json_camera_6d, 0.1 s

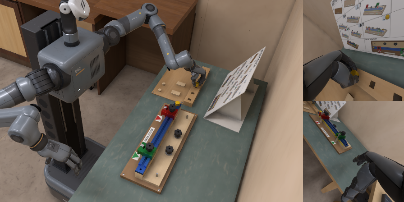R -328 232 1161, -6 71 70, 99 11 -2, 96, tips 17 -13 122, 29 106 123, 6 107 125, -18 107 121. L 253 -98 1740, -6 72 70, -86 32 -40, 15, tips 17 -32 123, 25 -63 125, 6 -64 125, -13 -40 62. Camera 1179, 6 -71 -70
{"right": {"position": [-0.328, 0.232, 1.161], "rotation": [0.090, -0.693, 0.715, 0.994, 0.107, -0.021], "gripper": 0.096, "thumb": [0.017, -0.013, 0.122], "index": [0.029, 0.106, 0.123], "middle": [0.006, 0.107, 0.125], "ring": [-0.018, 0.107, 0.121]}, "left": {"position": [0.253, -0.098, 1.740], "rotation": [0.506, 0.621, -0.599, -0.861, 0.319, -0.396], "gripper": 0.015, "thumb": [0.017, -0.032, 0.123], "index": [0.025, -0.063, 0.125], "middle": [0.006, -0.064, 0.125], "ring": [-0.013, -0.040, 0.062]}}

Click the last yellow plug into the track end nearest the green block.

{"right": {"position": [-0.329, 0.232, 1.161], "rotation": [0.089, -0.693, 0.715, 0.994, 0.106, -0.021], "gripper": 0.096, "thumb": [0.017, -0.013, 0.122], "index": [0.029, 0.106, 0.124], "middle": [0.006, 0.107, 0.125], "ring": [-0.018, 0.107, 0.121]}, "left": {"position": [0.254, -0.125, 1.703], "rotation": [0.482, 0.636, -0.603, -0.874, 0.303, -0.380], "gripper": 0.001, "thumb": [0.018, -0.043, 0.120], "index": [0.025, -0.057, 0.123], "middle": [0.006, -0.056, 0.122], "ring": [-0.013, -0.040, 0.059]}}
